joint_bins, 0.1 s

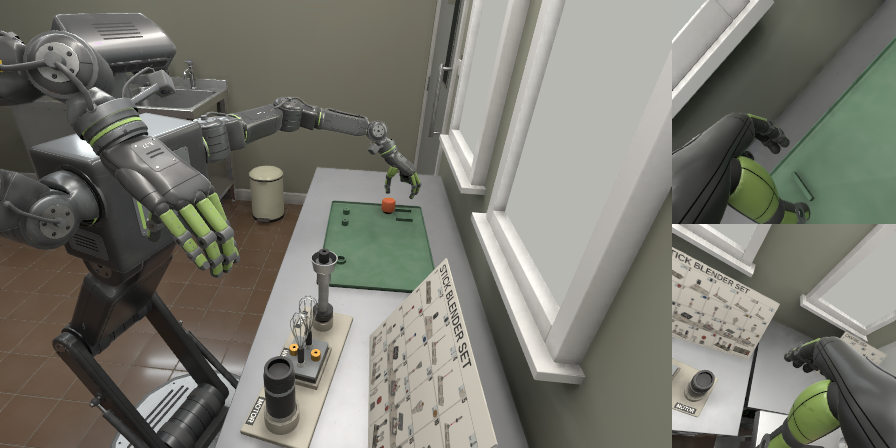R joints 2 137 28 116 120 -62 44, 392 -243 443, 0 0 -100, 100 0 0, 96, tips 15 -12 123, 21 106 124, 4 106 125, -13 107 122, -28 104 102. L joints 94 84 -106 60 114 -46 -30, 454 662 135, 0 0 -100, -100 -6 0, 67, tips 15 -5 125, 23 -87 125, 7 -87 126, -10 -41 66, -21 -39 60. Torso joints 445. Base. Camera 709 -552 721, -32 80 -51, 92 39 3

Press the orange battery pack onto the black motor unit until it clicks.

128 128 128 128 128 128 128 255 128 128 128 128 128 128 128 128 128 128 128 128 128 128 128 122 131 127 124 130 136 132 177 128 128 128 128 128 128 128 128 128 128 128 128 128 128 128 128 128 128 128
